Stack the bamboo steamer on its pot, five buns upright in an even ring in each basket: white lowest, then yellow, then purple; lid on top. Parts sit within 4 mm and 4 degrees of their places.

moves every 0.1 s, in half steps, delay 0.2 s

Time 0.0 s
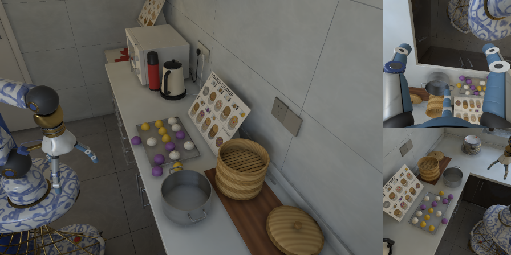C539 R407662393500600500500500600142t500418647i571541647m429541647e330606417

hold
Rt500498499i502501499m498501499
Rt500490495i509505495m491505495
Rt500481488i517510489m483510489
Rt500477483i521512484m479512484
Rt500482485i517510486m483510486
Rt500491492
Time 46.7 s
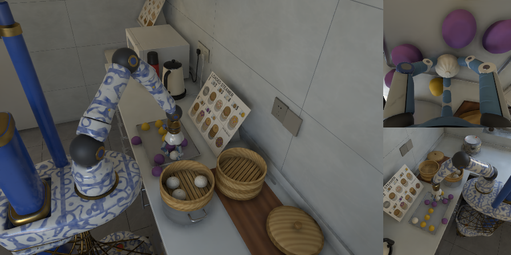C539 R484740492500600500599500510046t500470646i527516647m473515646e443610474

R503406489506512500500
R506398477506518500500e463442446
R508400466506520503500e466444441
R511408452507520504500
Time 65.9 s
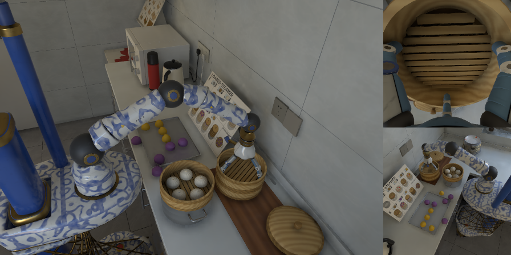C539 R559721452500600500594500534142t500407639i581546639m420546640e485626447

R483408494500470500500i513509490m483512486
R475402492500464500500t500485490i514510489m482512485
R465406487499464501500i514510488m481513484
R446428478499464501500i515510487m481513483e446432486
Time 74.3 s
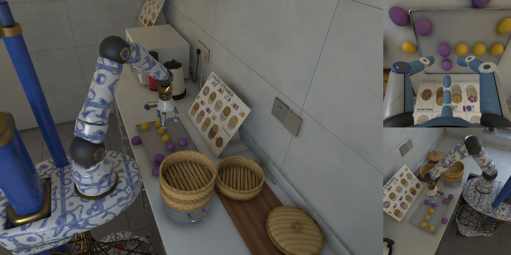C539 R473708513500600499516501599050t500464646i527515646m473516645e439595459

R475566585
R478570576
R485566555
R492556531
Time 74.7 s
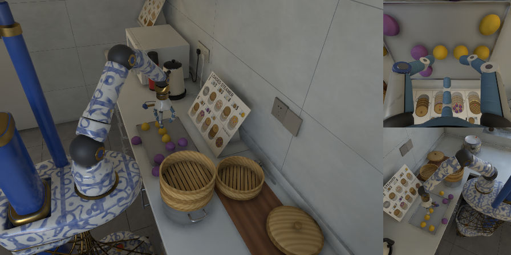C539 R467721532500600499515501599057t500463647i532518647m469518647e440608474

R497534511
R500514503
hold
hold
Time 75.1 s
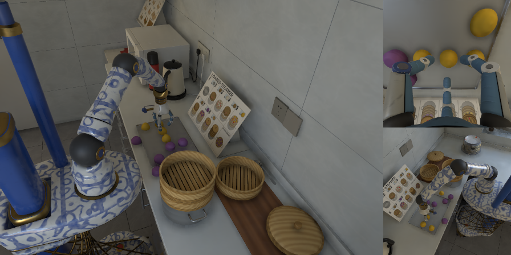C539 R465732540500600500515500599057t500463647i532518647m468518647e440618481

R503520503
R504542504t500503500i497499500m503498500
R504548504t500509500i492496500m508496500e500534520
R501538501t500504500i498499500m502499500
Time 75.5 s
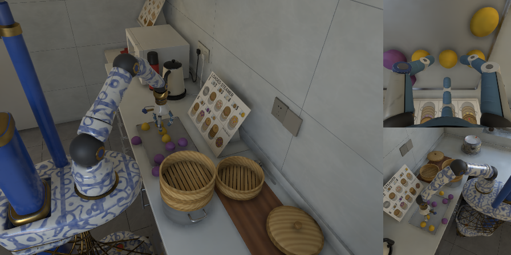C539 R465734540500600500515500599057t500463647i532518647m468518647e441619482

R499520501t500505498i494496498m506496498
R500508500t500503500i498498500m502498500
Rt500504500i496498500m504498500
Rt500501500i498499500m502499500
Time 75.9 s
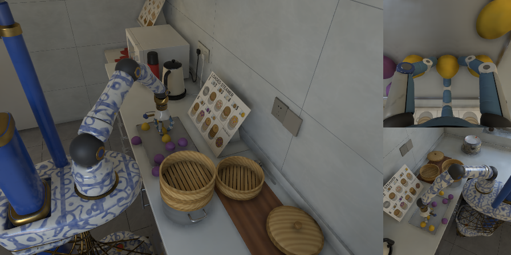C539 R465742540500600500515500599046t500469646i527516646m473515646e441625485

Rt500504498i494496497m506497497
hold
R501496499i494496498m506497498
R501474496
R501450490
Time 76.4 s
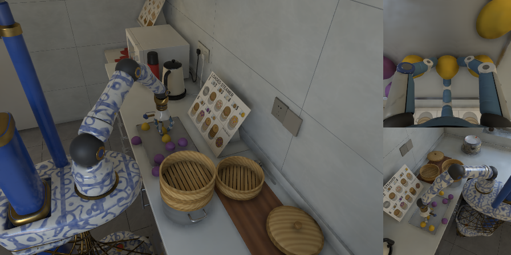C539 R465742541500600500515500599042t500471646i526515646m475514646e441625485

R508436463499504501500i494497498
R515432433500510503500
R519438412500512506500
R521444405500514506500
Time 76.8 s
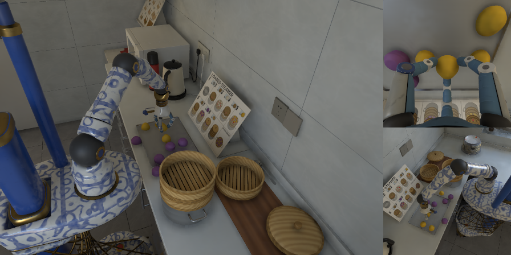C539 R466732535499600500517500599042t500471646i526515646m475514646e441617481

R521446402500514506500
R519446401499516507500
R519446401499516507500
R521444402499514507500
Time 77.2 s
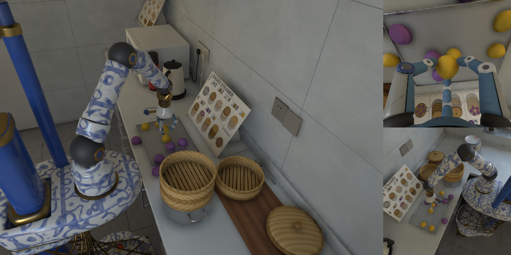C539 R471720516496600502527499596042t500471646i526515646m475514646e442602466

R522444401499514507500
R521446402497516506500
R521446402497516506500
R521446402499514507500
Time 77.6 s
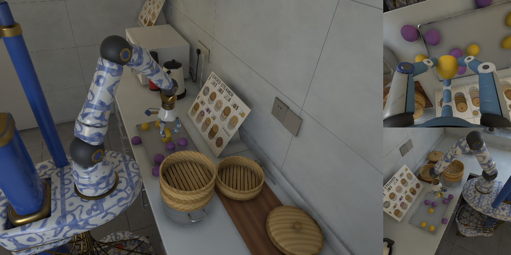C539 R475708495492600503537500593042t500471646i526515646m475514646e442590450

R521446402497514508500
R522446401496514507500
R521448402497514506500
R521448402499516507500
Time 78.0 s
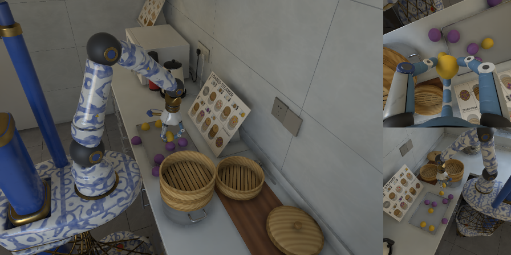C539 R480697474488599504547502588042t500471646i526515646m475514646e438583435

R521450399497516508500
R524454399496514507500
R524460397496514507500
R524470394496514507500m505496498
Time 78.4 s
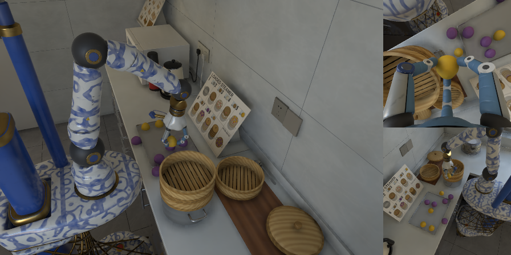C539 R484686454484599505557505582042t500471646i526515646m475514646e432580424

R524494397497514506500
R521516405497514506500
R515536433497512506500
R508546466496508504500
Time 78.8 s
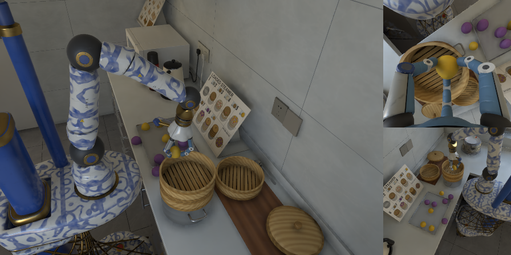C539 R489682432480598506565508576042t500471646i526515646m475514646e431579419

R503534489
hold
hold
hold
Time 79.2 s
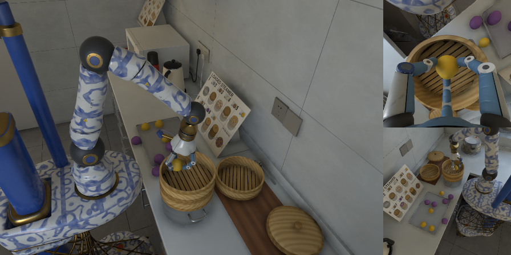C539 R490689425478597505568511573042t500470646i526515646m475514646e438581420

hold
hold
R496516501
R490534504500502500500
R490544504
